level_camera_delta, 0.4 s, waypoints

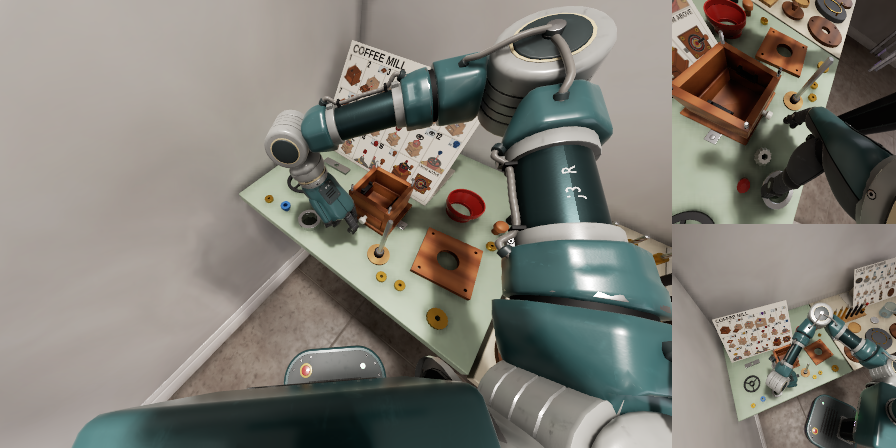R -3 444 325, -8 95 31, 74 26 -62, 96, tips 15 -12 123, 24 106 124, 6 106 125, -10 40 66, -21 39 59. Base. Camera 517, 0 84 54, 100 0 0

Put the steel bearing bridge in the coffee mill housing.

R511521513t500500500i500500500m500499500l500500500 B500500500
